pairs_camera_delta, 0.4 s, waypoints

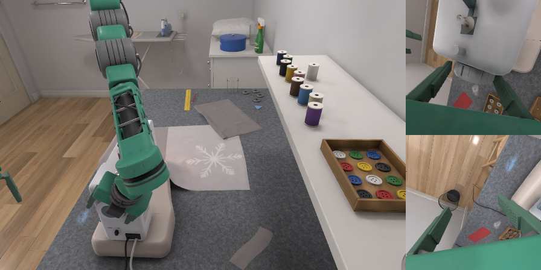R -554 189 679, 3 83 55, 81 -34 47, 104. L -232 190 643, -50 53 69, 84 47 26, 90. Base. Camera 738, -3 -83 -55

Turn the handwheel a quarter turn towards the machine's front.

L: position x=+0 y=+0 z=+0 grip=-54 | base forward=+0 left=+0 turn_left=+0.0
